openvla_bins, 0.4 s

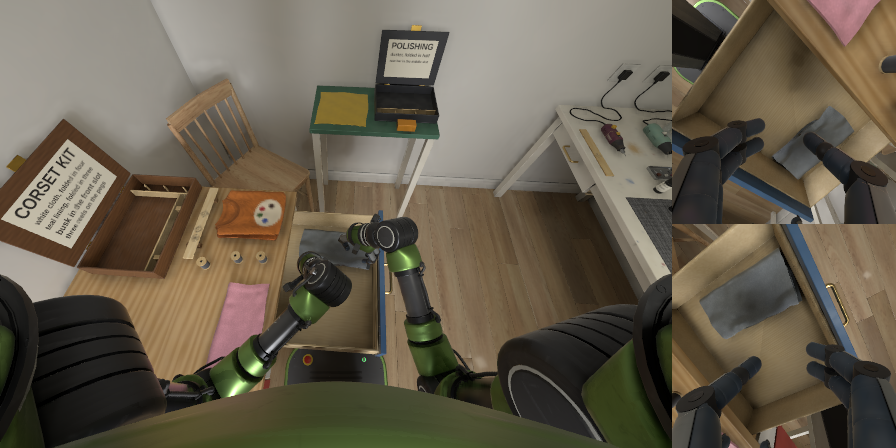R 65 88 802, -5 43 90, 88 45 -17, 48, tips 0 -34 146, 12 32 146, -12 32 146. L -65 164 760, -5 43 90, -54 -77 34, 42, tips 0 30 146, 12 -29 147, -12 -29 147. Base. Head 0 60. Camera 1647, 0 -50 -87

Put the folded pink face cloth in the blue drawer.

128 128 128 128 128 128 98 128 128 128 128 128 128 128 128 128 128 128 128 128 128 128 84 128 128 128 128 128 128 128 128 128 122 120 158 128 128
